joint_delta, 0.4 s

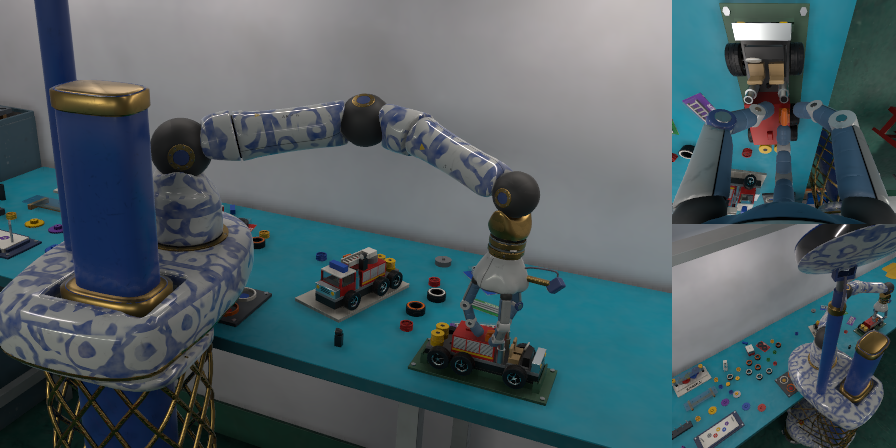R joints 60 78 -70 64 67 79 96, 57 -587 94, -3 5 -100, -81 58 5, 25, tips 0 -22 146, 18 11 146, -17 9 146. Torso joints 587. Base. Camera -1096 -694 757, 87 30 -39, 33 -94 2

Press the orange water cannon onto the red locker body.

R500497499500498502500505t500499500i502501500m498502501
